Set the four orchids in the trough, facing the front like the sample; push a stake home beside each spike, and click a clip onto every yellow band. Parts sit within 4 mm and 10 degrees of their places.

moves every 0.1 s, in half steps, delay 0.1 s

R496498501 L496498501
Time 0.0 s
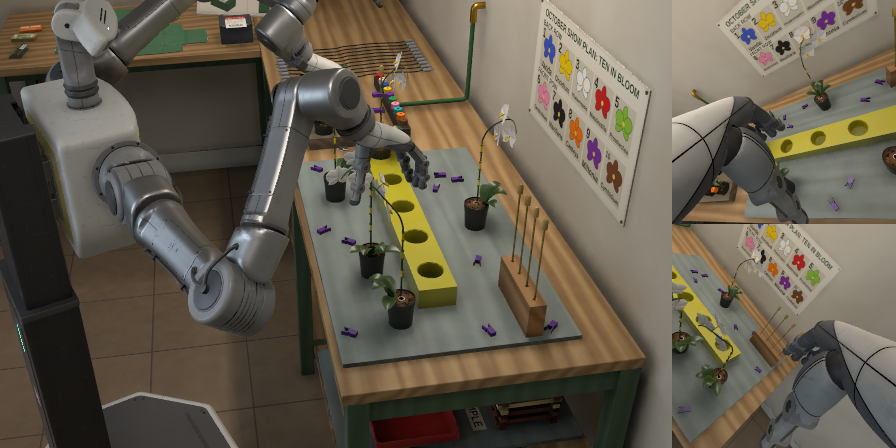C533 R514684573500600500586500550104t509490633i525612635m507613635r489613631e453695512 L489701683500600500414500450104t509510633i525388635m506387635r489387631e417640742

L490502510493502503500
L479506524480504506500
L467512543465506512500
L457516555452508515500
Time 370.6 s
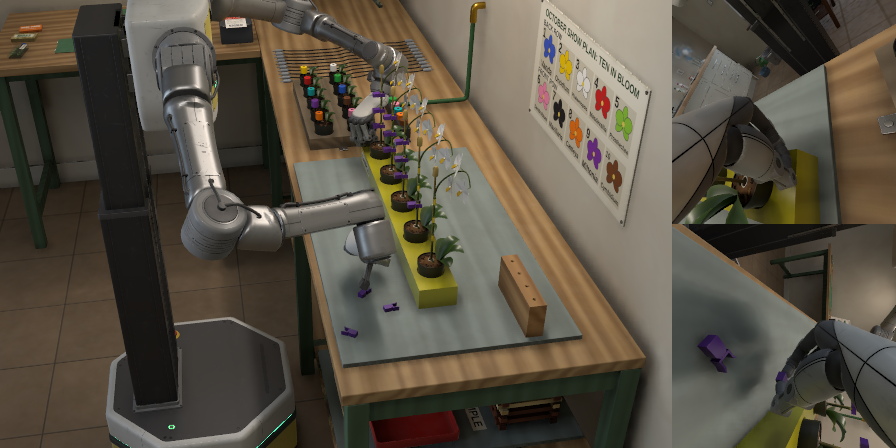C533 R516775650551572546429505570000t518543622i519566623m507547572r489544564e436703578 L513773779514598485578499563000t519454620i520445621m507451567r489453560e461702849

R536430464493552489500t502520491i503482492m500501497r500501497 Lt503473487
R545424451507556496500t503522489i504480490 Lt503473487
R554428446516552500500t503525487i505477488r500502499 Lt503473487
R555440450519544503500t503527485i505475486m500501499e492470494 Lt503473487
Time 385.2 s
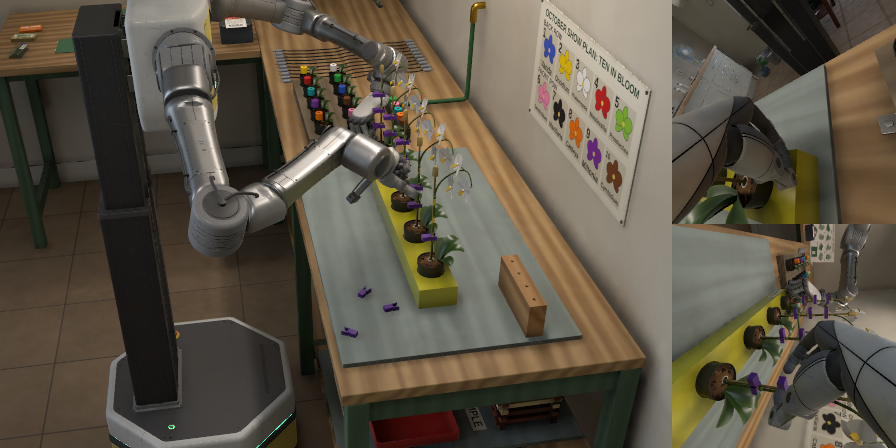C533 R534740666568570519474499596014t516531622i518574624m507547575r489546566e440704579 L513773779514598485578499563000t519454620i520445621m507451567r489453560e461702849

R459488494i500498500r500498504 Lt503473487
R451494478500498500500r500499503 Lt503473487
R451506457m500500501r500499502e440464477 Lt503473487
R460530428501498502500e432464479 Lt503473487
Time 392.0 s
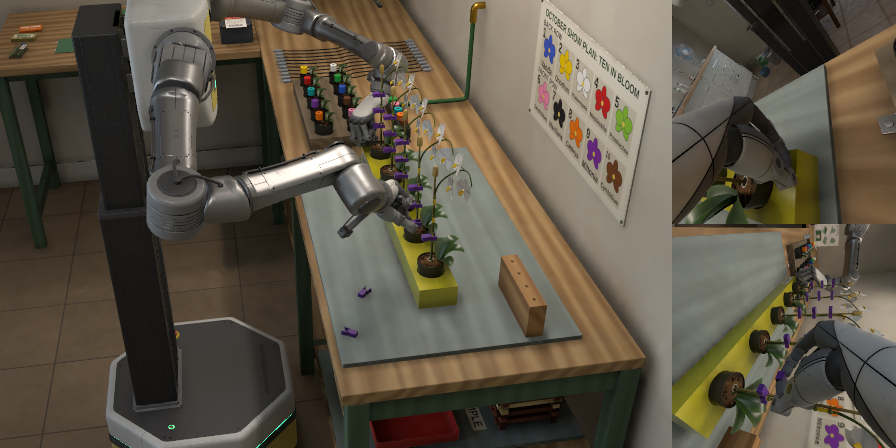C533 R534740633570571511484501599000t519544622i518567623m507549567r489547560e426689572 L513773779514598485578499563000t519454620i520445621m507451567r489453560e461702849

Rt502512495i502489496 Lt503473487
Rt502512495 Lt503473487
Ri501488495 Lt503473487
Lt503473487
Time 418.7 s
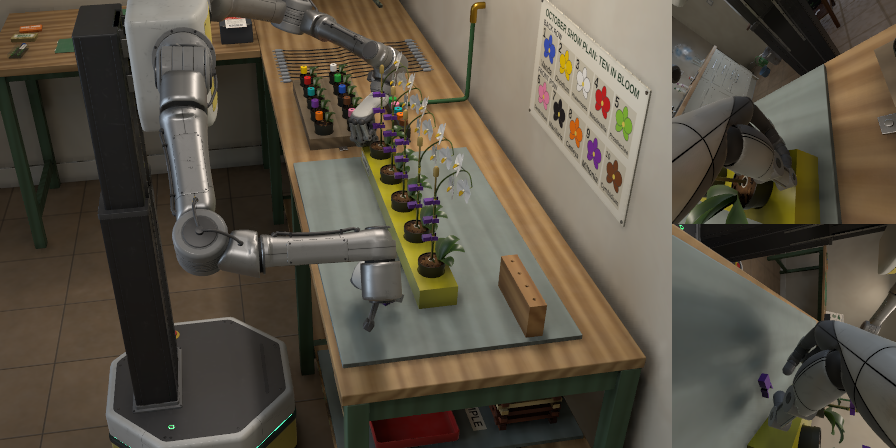C533 R519778622551570550431500572013t516530622i518571623m507547580r489544572e430719585 L513773779514598485578499563000t519454620i520445621m507451567r489453560e461702849

R501508502499502502500 Lt503473487
R501518502499506502500 Lt503473487
R501524502498508501500 Lt503473487
R501526502498506501500 Lt503473487
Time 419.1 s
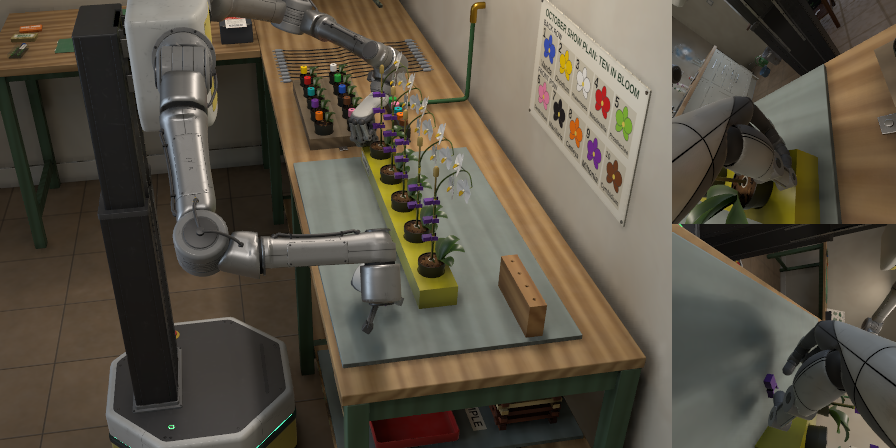C533 R519782621552571547433500574013t516530622i518571623m507547580r489544572e429721585 L513773779514598485578499563000t519454620i520445621m507451567r489453560e461702849

R500520500 Lt503473487
R501512502500502500500 Lt503473487
Lt503473487
Lt503473487
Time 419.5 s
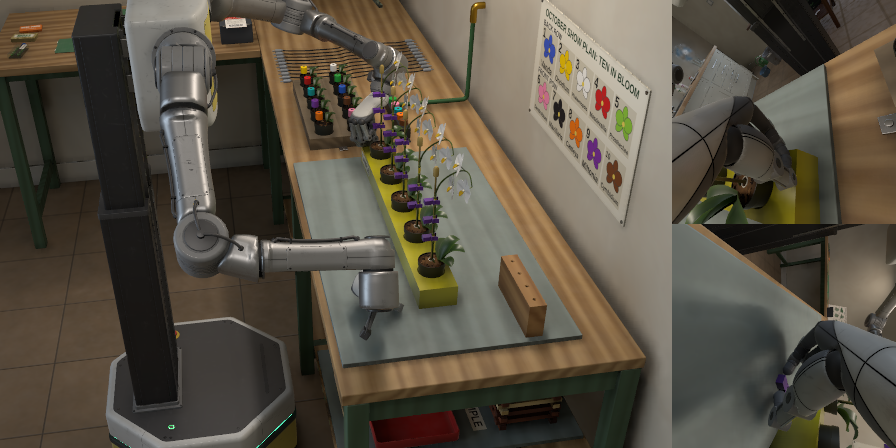C533 R519784621553571546434500575013t516530622i518571623m507547580r489544572e430722586 L513773779514598485578499563000t519454620i520445621m507451567r489453560e461702849

Ri500500501 Lt503473487
Lt503473487
Rt500501500 Lt503473487
Rt501505500i501496501 Lt503473487
Lt503473487
Rt501505500 Lt503473487
Rt501505500i501495500 Lt503473487
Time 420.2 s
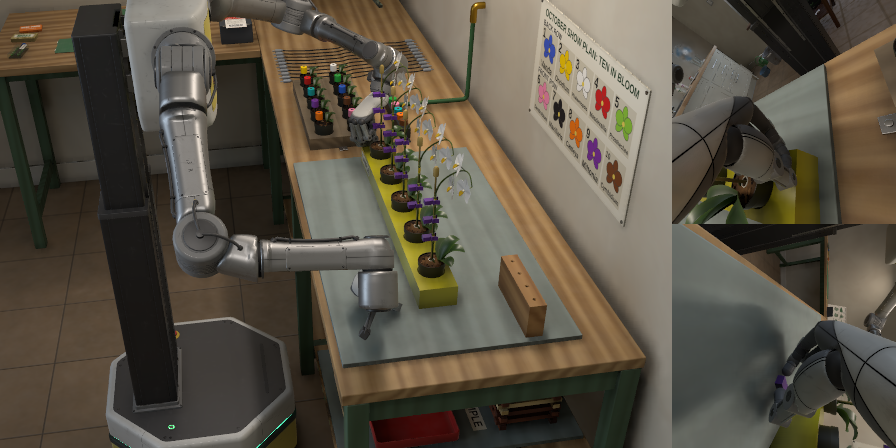C533 R519784621553571547434500575008t517534622i518570624m507547580r489544572e429722586 L513773779514598485578499563000t519454620i520445621m507451567r489453560e461702849

Rt501505500i501495500 Lt503473487
Rt501505500i501494500 Lt503473487
R502504499t501505500 Lt503473487
Rt501505500i501494499 Lt503473487
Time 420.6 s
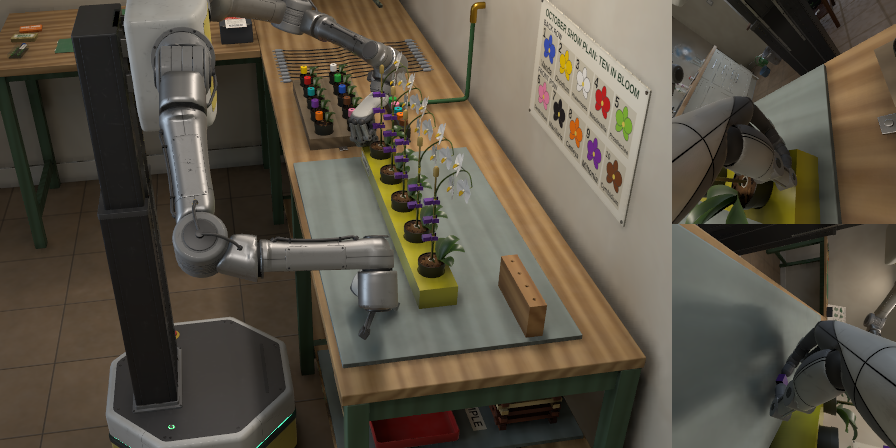C533 R519784622553571547434499575002t518540622i518569624m507547580r489544572e429722586 L513773779514598485578499563000t519454620i520445621m507451567r489453560e461702849

Rt501505500i501493499 Lt503473487
Rt500504498i501493497r500500499 Lt503473487
Rt501514494i503483492m500500497r500500497 Lt503473487
Rt503523488i506474485 Lt503473487
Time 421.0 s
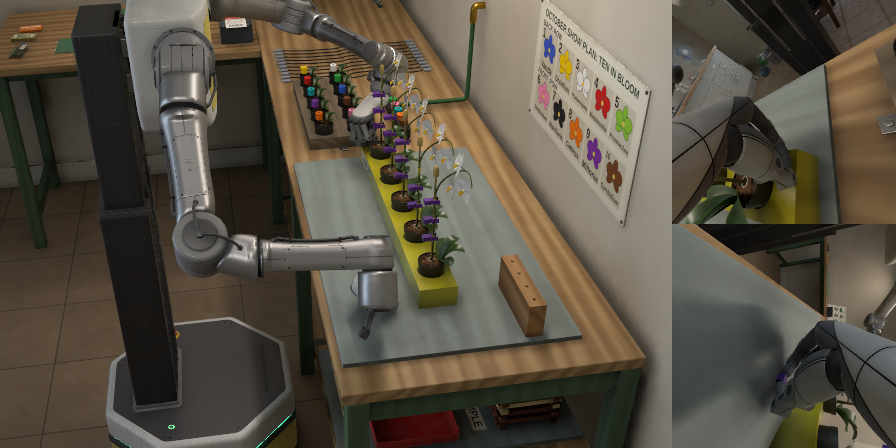C533 R519784621553571547434500575000t518542622i518568624m507547580r489544571e429722586 L513773779514598485578499563000t519454620i520445621m507451567r489453560e461702849

Rt503526486i506473484m500500496r500500497 Lt503473487
R501502502t503527486m500500497r500500497 Lt503473487
R501490502t503527486m500500497r500500497 Lt503473487
R501474504t503527486m500500497r500500497 Lt503473487
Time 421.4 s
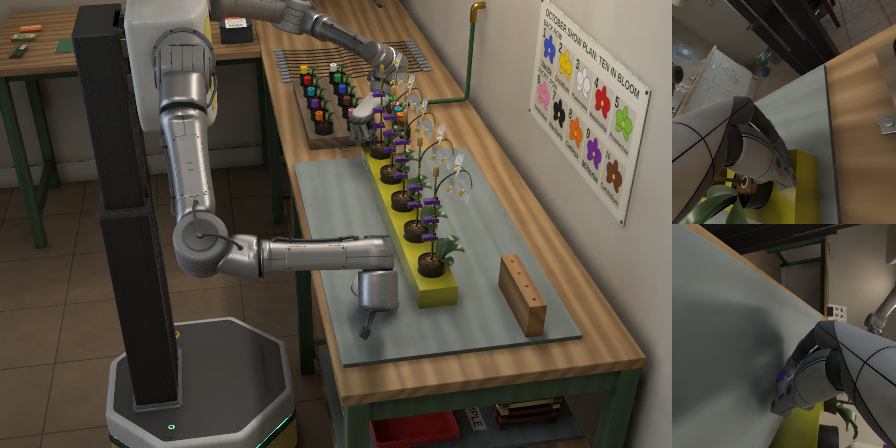C533 R519784621553571546434500575000t518543622i518566623m507547575r489544567e430722586 L513773779514598485578499563000t519454620i520445621m507451567r489453560e461702849

R500450515498508501500t503525487i505476487m500500497r500501497 Lt503473487
R499432527498518501500t502520490i504481491m500500497r500501497 Lt503473487
R499420550497526503500t501515493i502486494m500500497r500501497e460466475 Lt503473487
R500412568497532503500t502516492i501485493m500500497r500501497 Lt503473487
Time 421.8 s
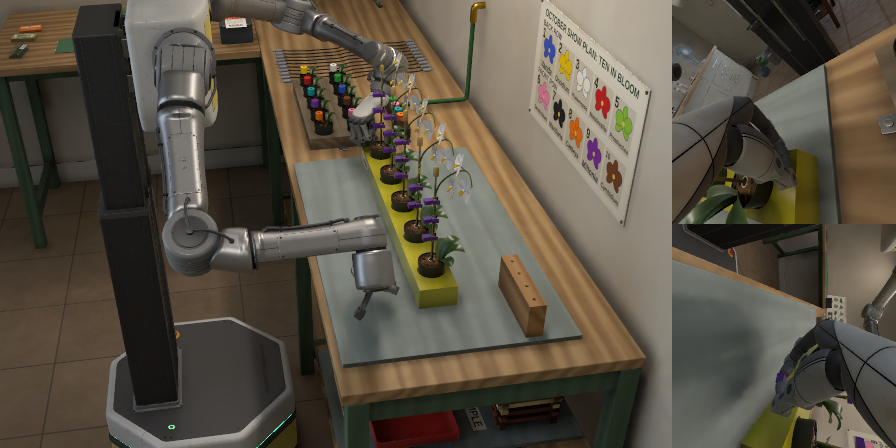C533 R520773625556572540441501581000t518543622i524565623m507547571r489545563e426718584 L513773779514598485578499563000t519454620i520445621m507451567r489453560e461702849

R499410581496532501500t502519491i498482491m500501497 Lt503473487
R500412585495530497500t503522489i503480489r500501498 Lt503473487
R505414588497526495500t503525487i503477487m500501499r500501499 Lt503473487
R511412588500524494500t504527485i505475486 Lt503473487
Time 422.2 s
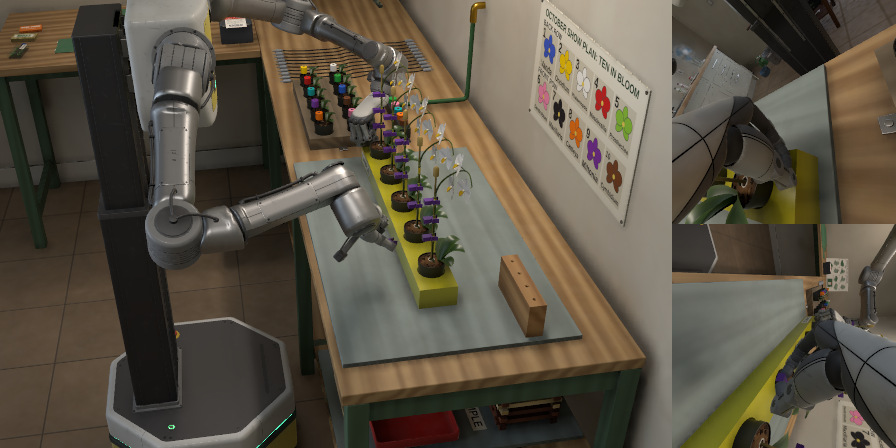C533 R520753642564574522463505593000t518542622i518565623m507548568r489546560e420709578 L513773779514598485578499563000t519454620i520445621m507451567r489453560e461702849

R517412587505522495500t504527485 Lt503473487
R521416586505520497500t504527485 Lt503473487
R525426578505518497500t504528485 Lt503473487
R527436569506516498500t504528484 Lt503473487
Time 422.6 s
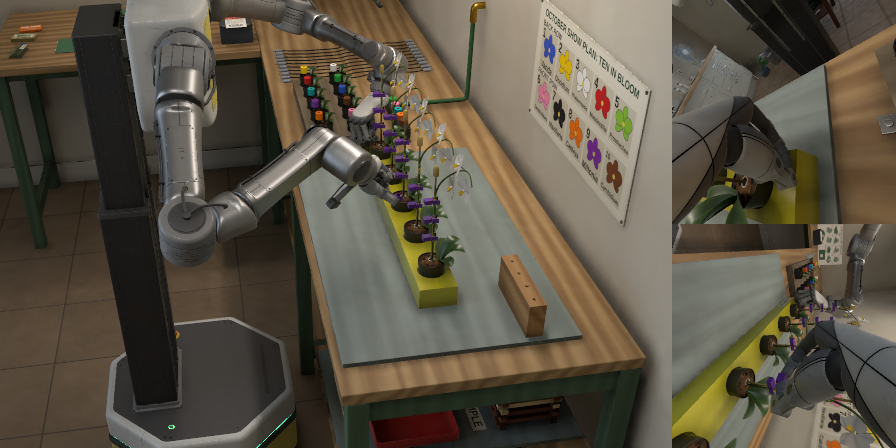C533 R524738657568572514476504597000t518542622i518565623m507548568r489546560e425709578 L513773779514598485578499563000t519454620i520445621m507451567r489453560e461702849

R528456551506512498500t504528484 Lt503473487
R525474533504508499500t504526485i505477487 Lt503473487
R517488516t503524487i504479489m500501499 Lt503473487
R506496507501502498500t503518491i503484493r500501499 Lt503473487
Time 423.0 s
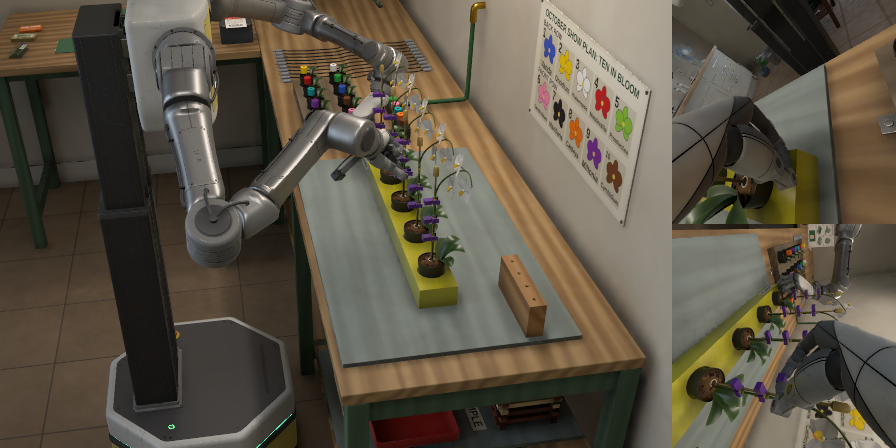C533 R530730666569572511484501599000t518542622i518565623m507548568r489546560e436713582 L513773779514598485578499563000t519454620i520445621m507451567r489453560e461702849

Rt502513494i502490496 Lt503473487
R499498502t502513494 Lt503473487
R501498502500498500500t502513494e503504503 Lt503473487
R510498499500492500500 Lt503473487
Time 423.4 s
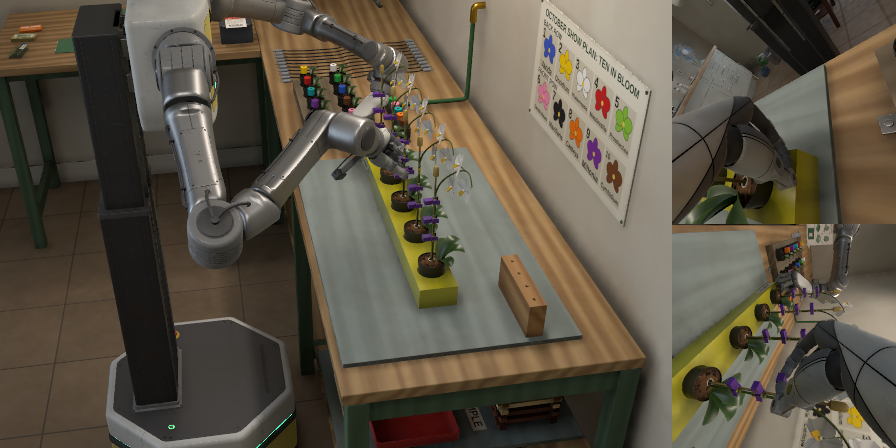C533 R530729666570571511484500599000t518543622i519566624m507549567r489547559e437714583 L513773779514598485578499563000t519454620i520445621m507451567r489453560e461702849

R522496496502488501500 Lt503473487
R529494499502490501500 Lt503473487
R528496505t502513494r500499501 Lt503473487
R525500508 Lt503473487
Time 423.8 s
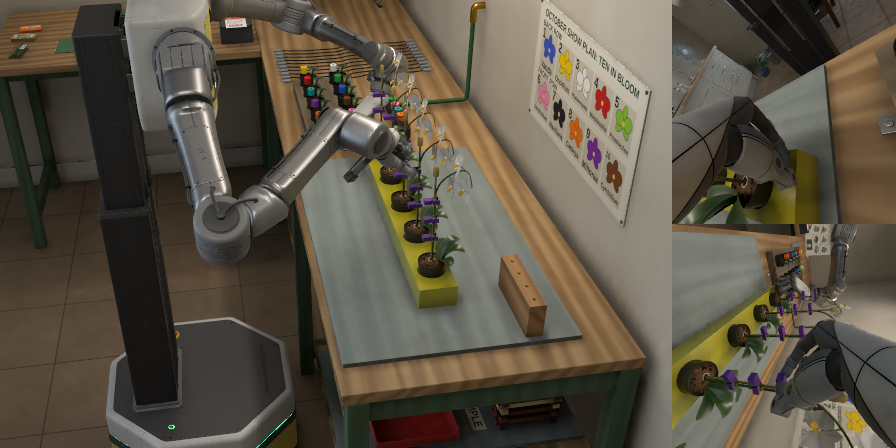C533 R535729666568571516478499597000t518542622i519566624m507549567r489547559e440711583 L513773779514598485578499563000t519454620i520445621m507451567r489453560e461702849

R523502508 Lt503473487
R523502508 Lt503473487
R522502506 Lt503473487
R518500506t503516493i502486494m500499501 Lt503473486
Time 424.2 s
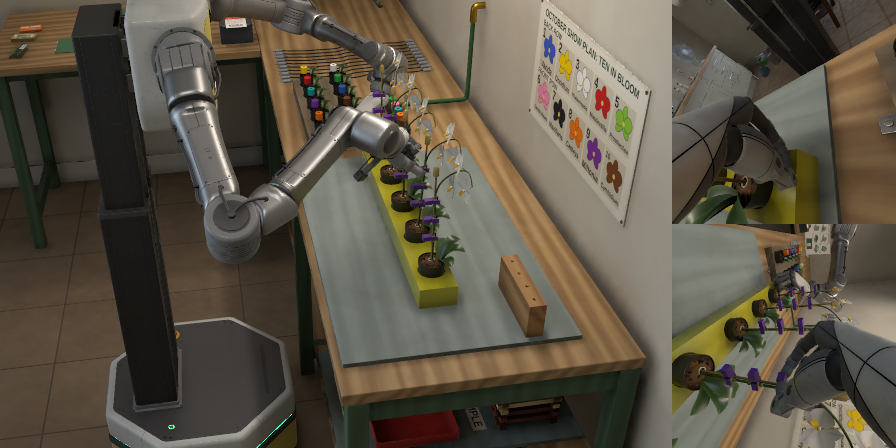C533 R539729667568571516478499597000t518542621i519566623m507549567r489546560e445712584 L513773779514598485578499563000t519454620i520445621m507451567r489453560e461702849

R514502505t503518492i502483493 Lt503473486
R499502502t503521490i502481491 Lt503473486
R481502499t503523489i503479490 Lt503473487
R470502496t504526487i505476488 Lt503473487
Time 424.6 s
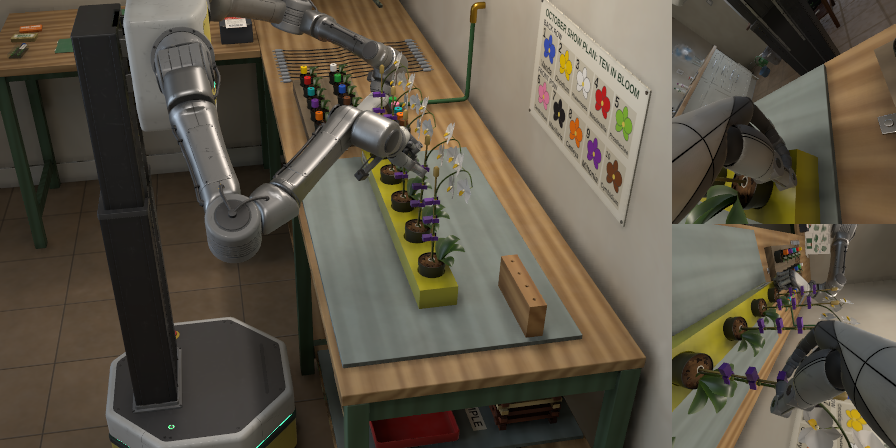C533 R539728667568571516478499597000t518543621i518566623m507548568r489546560e446712585 L513773779514598485578499563000t519454620i520445621m507451567r489453560e461702849

R464500495t504527485i505475487 Lt503473487
R475500498t505528485 Lt503473487
R488498501t504526486i504479488 Lt503473487
Rt505528484i505476486 Lt503473487
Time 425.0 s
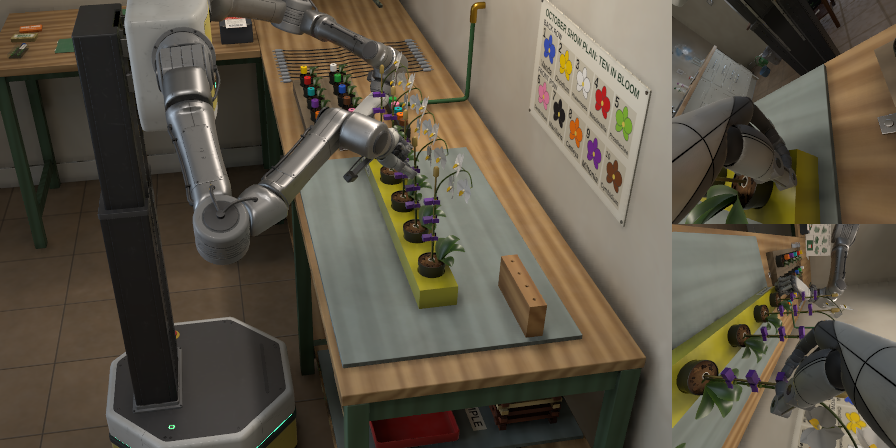C533 R533729666569571516478499597000t518542622i519565623m507548568r489546560e440711582 L513773779514598485578499563000t519454620i520445621m507451567r489453560e461702849

Rt505527485i504477487 Lt503473487
Rt504522489i503482491m500501499r500501499 Lt503473487
Rt504519490i503485493 Lt503473487
R497500503t503519491 Lt503473487
